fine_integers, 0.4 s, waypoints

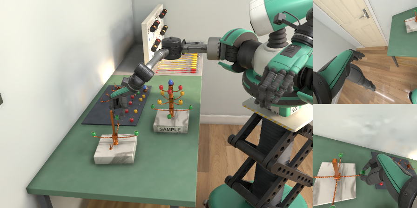R 639 -281 943, 22 12 -97, 51 -86 1, 4, tips 15 34 124, 15 61 125, 7 45 63, -10 42 56, -22 42 51. L 401 269 1187, 0 0 -100, -100 0 0, 96, tips 15 12 123, 21 -106 124, 4 -106 125, -13 -107 122, -28 -104 102. Base. Camera 995 698 1537, -43 -77 -47, -86 51 -6
63878,-28066,94303,-29482,-8121,-3807,411,1493,3420,12436,1538,6143,12527,673,4521,6258,-1038,4226,5610,-2184,4168,5137,40088,26896,118683,-22220,22201,12,9600,1507,1202,12308,2109,-10567,12423,398,-10621,12530,-1253,-10691,12154,-2813,-10439,10221,0,0,0

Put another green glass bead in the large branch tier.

63891,-28085,93621,-29408,-8130,-3949,0,1589,4374,12116,1670,5119,12203,666,4538,6309,-1012,4217,5619,-2111,4079,5199,40090,26858,118704,-22213,22207,11,9600,1507,1202,12308,2109,-10567,12423,398,-10621,12530,-1253,-10691,12154,-2813,-10439,10221,-10,-2,3
